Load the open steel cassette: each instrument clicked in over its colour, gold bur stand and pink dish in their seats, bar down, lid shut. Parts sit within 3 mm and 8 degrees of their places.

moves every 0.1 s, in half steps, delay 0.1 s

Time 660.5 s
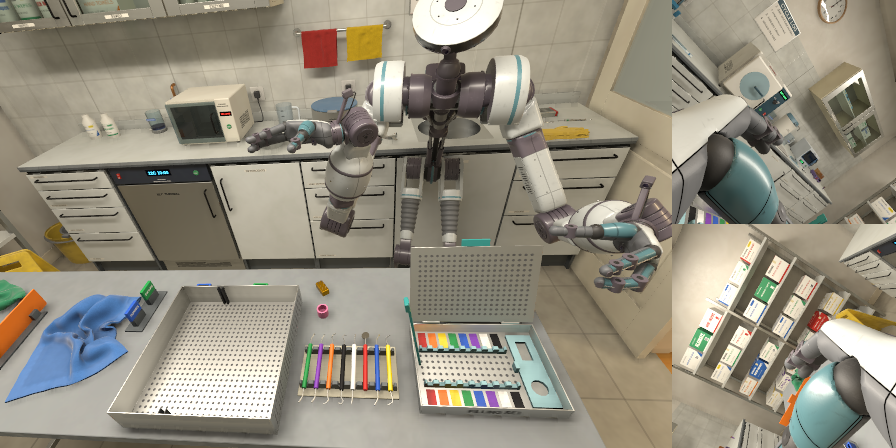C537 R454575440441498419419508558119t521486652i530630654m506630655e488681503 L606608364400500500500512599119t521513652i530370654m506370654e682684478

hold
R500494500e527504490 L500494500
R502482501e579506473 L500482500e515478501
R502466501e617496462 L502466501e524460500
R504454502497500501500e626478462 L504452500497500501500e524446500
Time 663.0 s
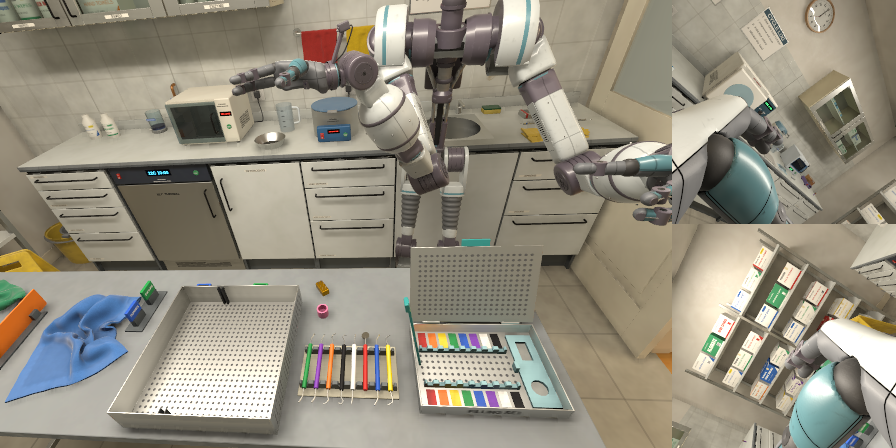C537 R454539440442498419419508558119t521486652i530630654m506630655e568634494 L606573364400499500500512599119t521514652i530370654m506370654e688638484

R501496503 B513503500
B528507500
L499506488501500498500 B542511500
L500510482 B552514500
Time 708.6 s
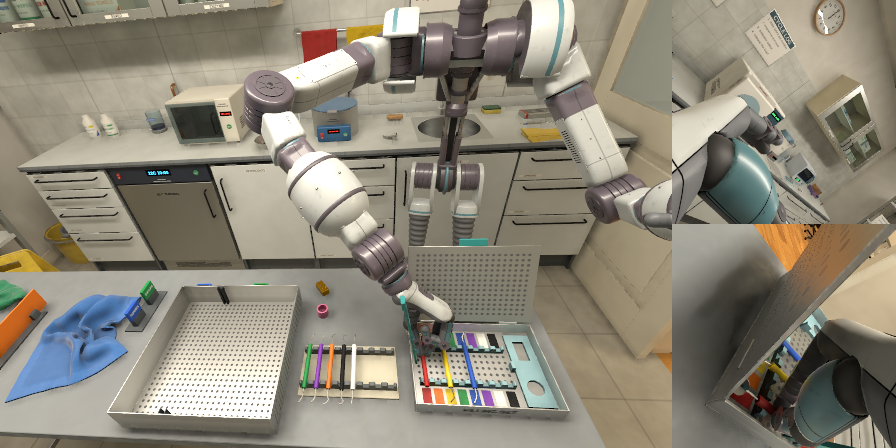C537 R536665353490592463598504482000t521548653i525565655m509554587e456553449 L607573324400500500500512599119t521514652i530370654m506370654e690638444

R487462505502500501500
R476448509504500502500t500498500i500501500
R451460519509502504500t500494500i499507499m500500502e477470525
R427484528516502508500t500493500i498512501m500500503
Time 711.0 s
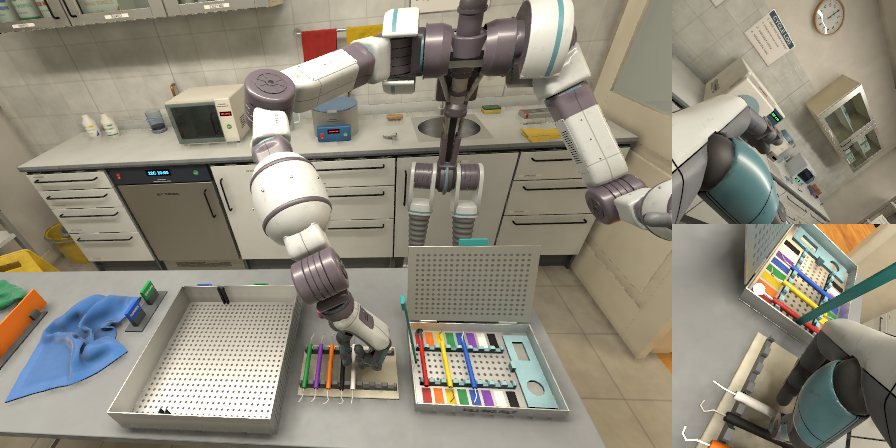C537 R498663347471595492594527481002t521542653i524575655m509554593e458551446 L607572324400500500500512599119t521514652i530370654m506370654e690638444

R502518501
R500514500t500501500i500497500
R497508501t500504500i500494500
R496506500t501500500i500494500
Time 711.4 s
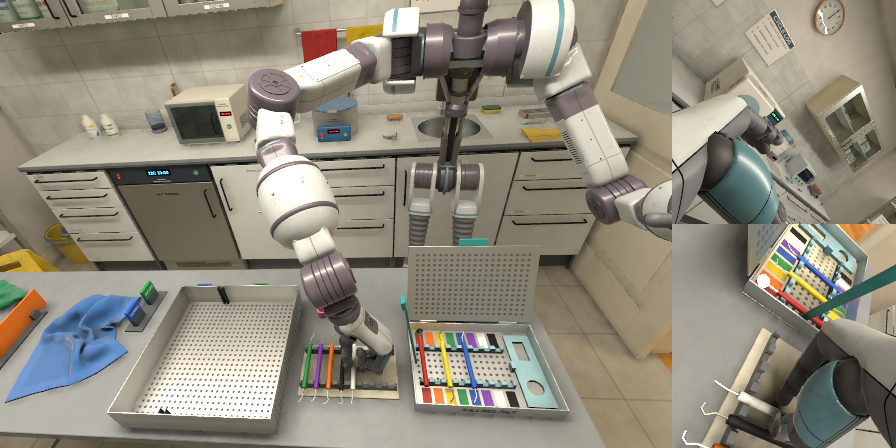C537 R498666347467594492593531480002t521542653i524574655m509554593e460552444 L607572324400500500500512599119t521514652i530370654m506370654e690638444

Rt500499500i501493500
Rt501503499i501496499
Rt501510498i501492497m500500497
Rt501515496i502489495m500499496
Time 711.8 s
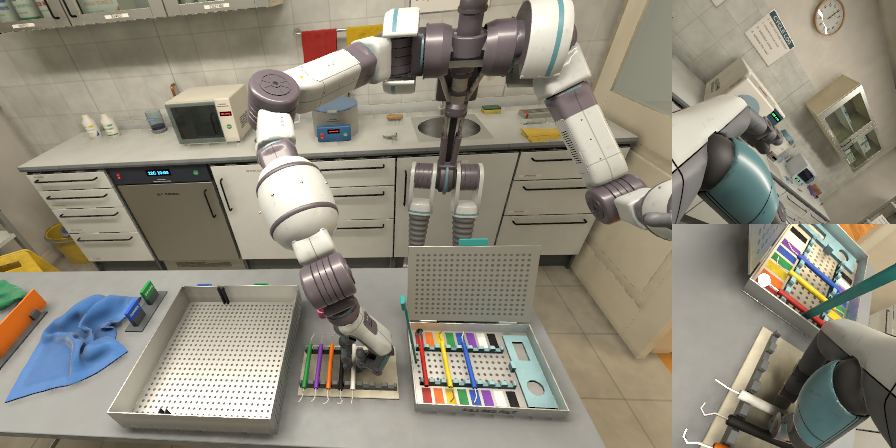C537 R498666347467594492593531480000t521542653i525568656m509554593e460552444 L607573324400500500500512599119t521514652i530370654m506370654e690638444

R496498500t502517495i502489495
R495480497m500500496
R498458490t502512496i502489495m500500496e501470498
R506458472t502509498i502489496m500500496e515478487
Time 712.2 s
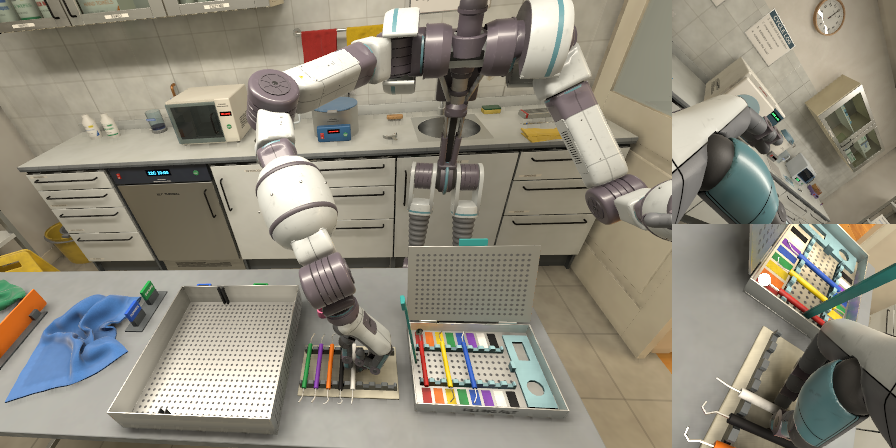C537 R497665347467594492593531480000t521545653i525569655m509553588e459551445 L607573324400500500500512599119t521514652i530370654m506370654e690638444

R517478455501500498500t501504499i501493498m500500496
R541496437502500496500t501505499m500500496
R561494422498500495500m500500496
R580484423499500493500i501493497m500501497
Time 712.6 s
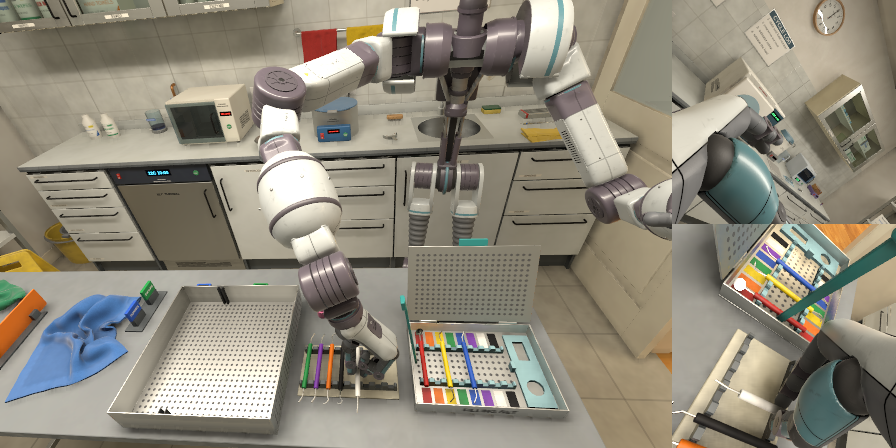C537 R501659338469595493594529480000t521544653i525569655m509554583e465551439 L607573324400500500500512599119t521514652i530370654m506370654e690638444

R588478435499500493500
R596474450497500492500i501494498m500502499
R602474466498500490500
R606484490498500490500
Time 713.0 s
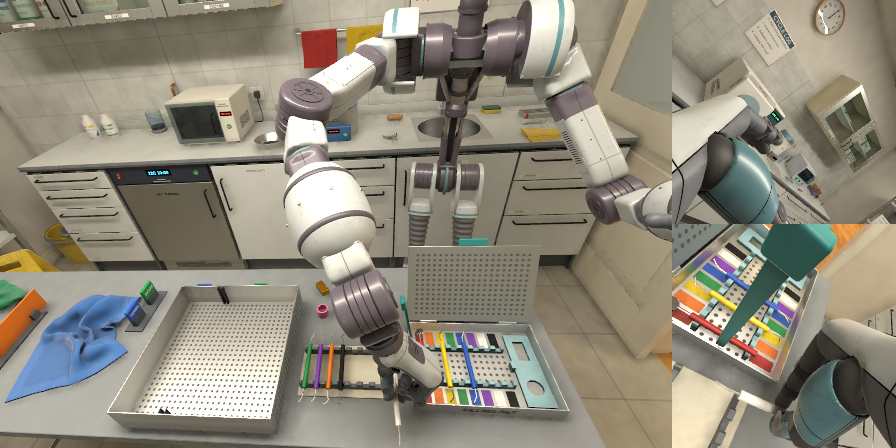C537 R519655324474596492595524480000t521544653i525569655m509555580e480555429 L607572324400500500500512599119t521514652i530370654m506370654e690638444

R606498514498500490500
R599506538498500490500i501493498
R596508554498500490500
R593508561498498490500t502509497i501492497e491478505
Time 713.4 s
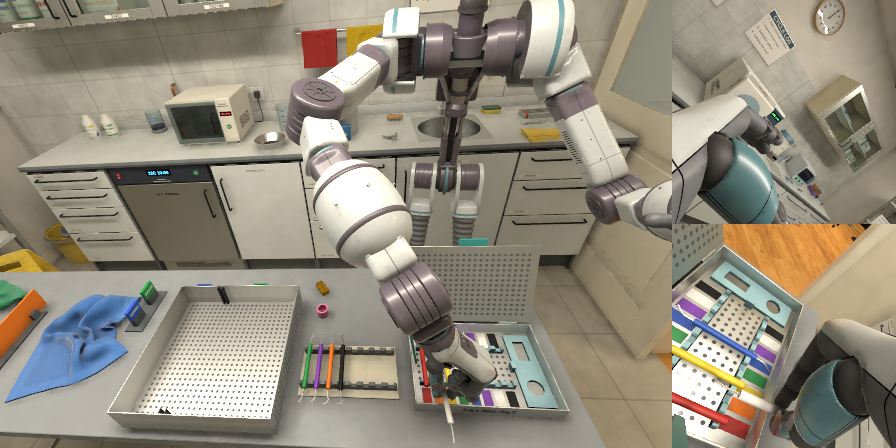C537 R542654326481598491596517479000t521544653i525569655m509556580e484554426 L607573324400500500500512599119t521514652i530370654m506370654e690638444

R594508564500498491500t502510497i501491497m500500499e497478501
R594510559501500494500t502512496i502490496
R588518552t502513496i502488496
R563528536t502514495i502487495
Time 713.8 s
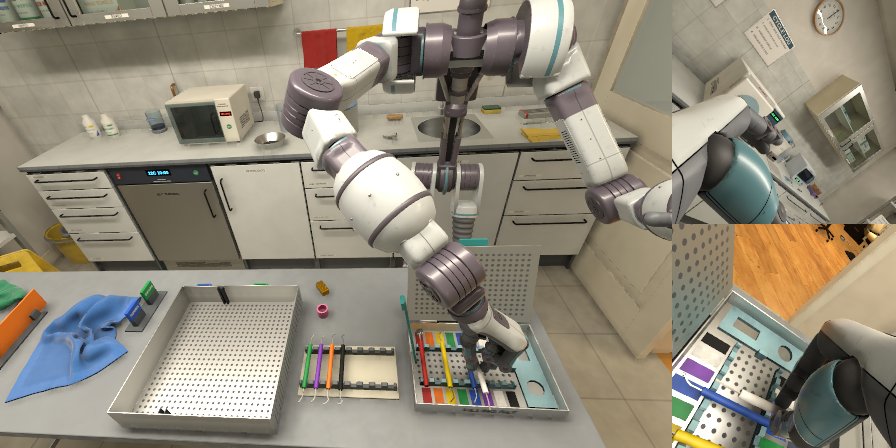C537 R562656338486599490597512480000t521544653i525569655m509556579e484549426 L607572324400500500500512599119t521514652i530370654m506370654e690638444

R537536520t502514496
R514528509
Rt502509497i502491497
Rt502506499i501495499
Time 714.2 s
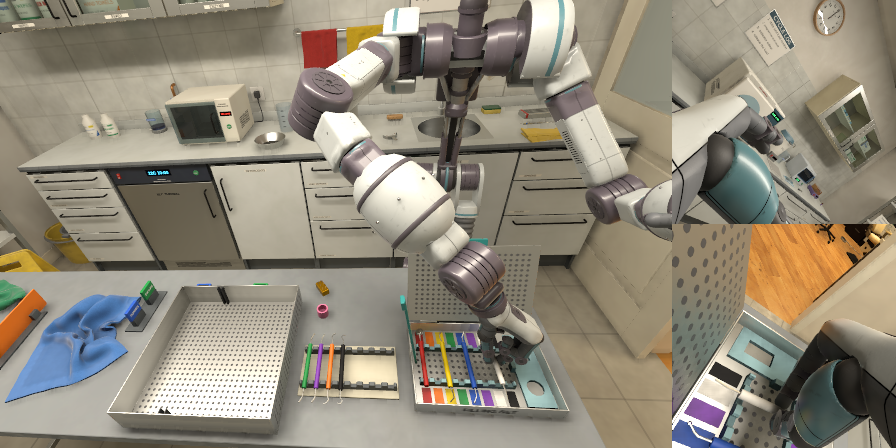C537 R571662344486599491597512480000t521544653i525568655m509556579e488550424 L607573324400500500500512599119t521514652i530370654m506370654e690638444

hold
Rt501506498
Rm500500501
R500506500t501505498i501495498
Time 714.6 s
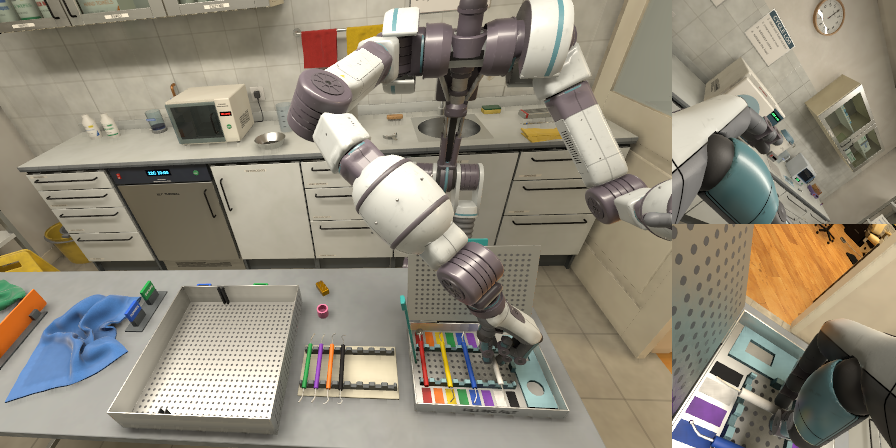C537 R571662344486599491597511480000t522544653i525569655m509556579e488550424 L607572324400500500500512599119t521514652i530370654m506370654e690638444

R497520501499502502500t501504499i500496499m500499503
R497528501t501503499i500497499m500499503
R500524500m500499504
R500514500t500502499i500498499m500500501
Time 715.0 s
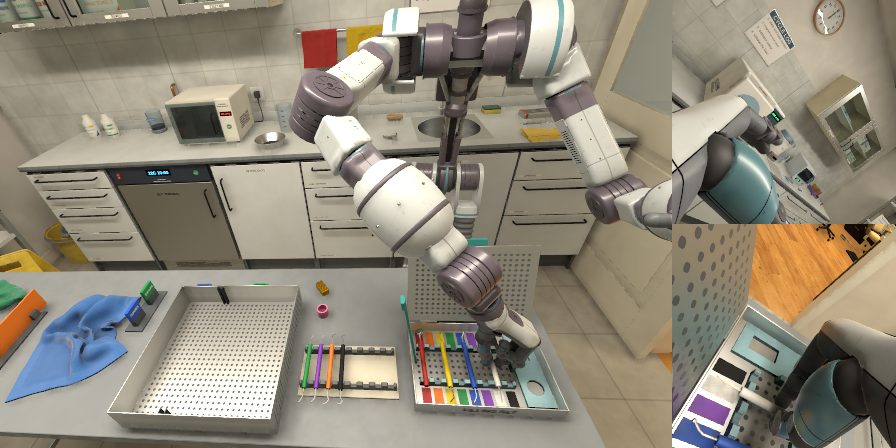C537 R571665344486599491597512479000t522544653i524570655m509555581e489551424 L607573324400500500500512599119t521514652i530370654m506370654e690638444

R498508499t500501500i501500500m500501498
Rt500499500
Ri500501500
Rt500498500
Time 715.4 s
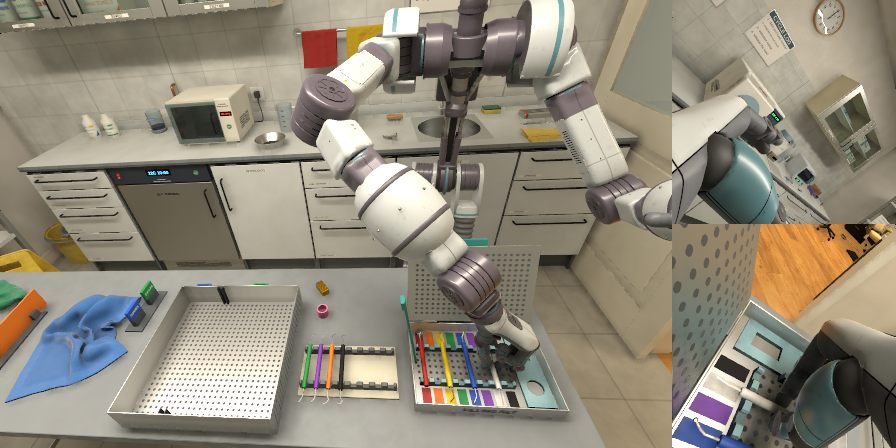C537 R571667344486598490597512479000t521543653i525571655m509555582e489553424 L607572324400500500500512599119t521514652i530370654m506370654e690638444

Ri499501499
Rt500496500i499504499
Ri500505500
Rt501499500
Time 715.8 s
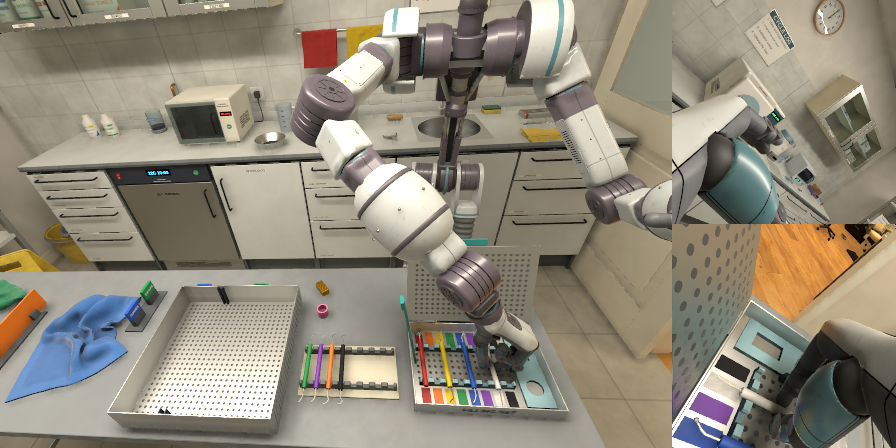C537 R571667344486598490597512479003t521540653i524573654m509556581e489553424 L607573324400500500500512599119t521514652i530370654m506370654e690638444

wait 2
Rt500501500
R500498500
hold
R500498500m500499501
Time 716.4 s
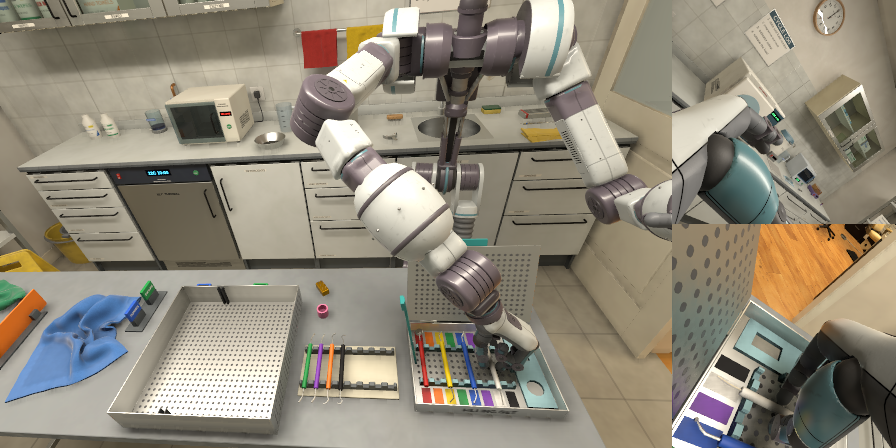C537 R571667344486599490597512479005t522540653i524576655m509556581e489553424 L607573324400500500500512599119t521514652i530370654m506370654e690638444

Ri499501500m500499506
Rm500499509
Rt499499500
Rm500500506
R500496500499500497500i500499499m499500504
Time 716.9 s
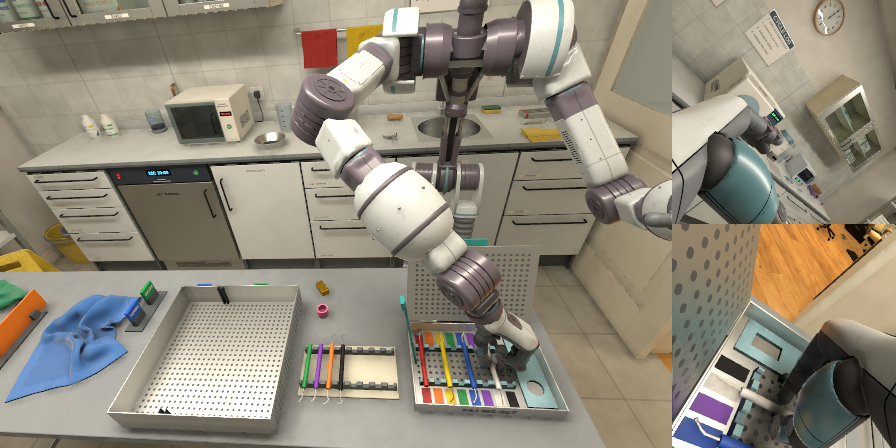C537 R571667344486598490597512479005t522540653i524577655m509554589e489552424 L607572324400500500500512599119t521514652i530370654m506370654e690638444

R500486500500500496500t501504500i501495499m500500502
R497480501501500494500t500501500i500498500m500500502
R500484500499500493500t500503500i500497500m500500501
R500492500t500503500i500497500
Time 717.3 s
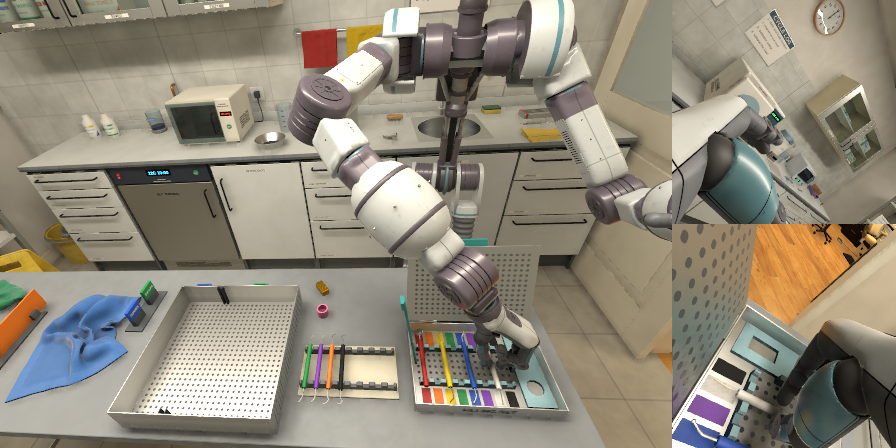C537 R571664344488599490597510479001t522542653i524574654m509554592e487552425 L607572324400500500500512599119t521514652i530370654m506370654e690638444

R502500501501500498500
R503502499t500504500i500497500
R503506499t500503500i501497500
R500510500t499503500i500497500
